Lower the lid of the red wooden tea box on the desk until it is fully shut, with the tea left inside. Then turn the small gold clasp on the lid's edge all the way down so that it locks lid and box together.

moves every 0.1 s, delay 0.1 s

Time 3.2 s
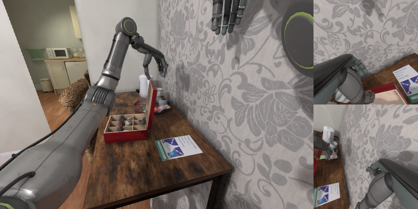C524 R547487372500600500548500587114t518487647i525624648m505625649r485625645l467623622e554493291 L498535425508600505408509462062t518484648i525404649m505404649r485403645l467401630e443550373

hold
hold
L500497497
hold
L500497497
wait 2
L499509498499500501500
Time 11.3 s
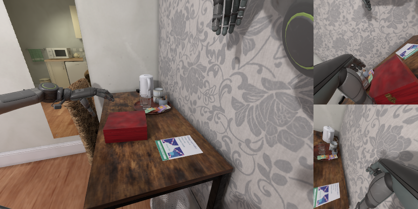C524 R547487372500600500548500587114t518487647i525624648m505625649r485625645l467623622e554493292 L422577424546581537423557471114t518513647i525376648m505375649r485375645l466377623e354547319

L500473501
hold
hold
hold
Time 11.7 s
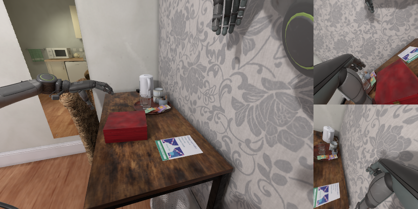C524 R547487372500600500548500587114t518487647i525624648m505625649r485625645l467623622e554493291 L422569425546581535422556472114t518513647i525376648m505375649r485375645l466377623e355545321

L500498497
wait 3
L500498496
hold
L501498496
hold
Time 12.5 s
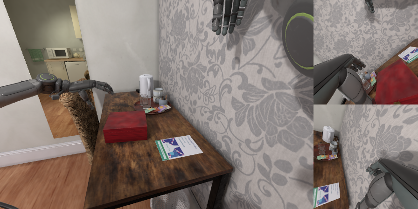C524 R547487372500600500548500587114t518487647i525624648m505625649r485625645l467623622e554493291 L422569425546581535422556472114t518513647i525376648m505375649r485375645l466377623e355544321

hold
hold
hold
hold
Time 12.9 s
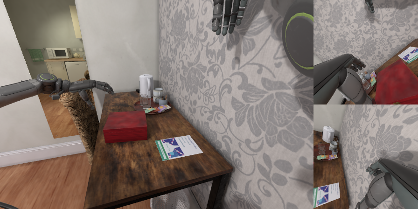C524 R547487372500600500548500587114t518487647i525624648m505625649r485625645l467623622e554493291 L422569425546581535422556472114t518513647i525376648m505375649r485375645l466377623e355544321

hold
hold
hold
hold
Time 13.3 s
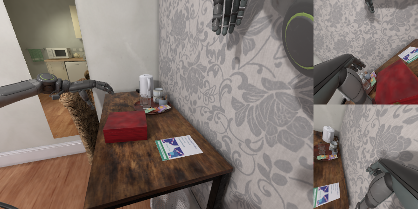C524 R547487372500600500548500587114t518487647i525624648m505625649r485625645l467623622e554493292 L422569425546581535422556472114t518513647i525376648m505375649r485375645l466377623e355544321

hold
hold
hold
hold
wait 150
done
